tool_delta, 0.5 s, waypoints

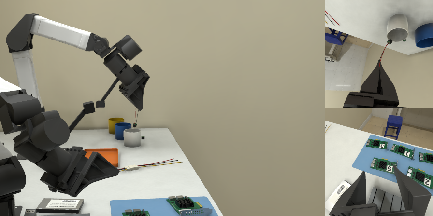R -121 355 1128, 70 63 32, 55 -20 -81, 75. L -75 341 1770, 62 73 29, -41 -2 91, 0. Camera 478, 0 19 98, 100 -1 0

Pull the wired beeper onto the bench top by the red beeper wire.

L529450544506499506500
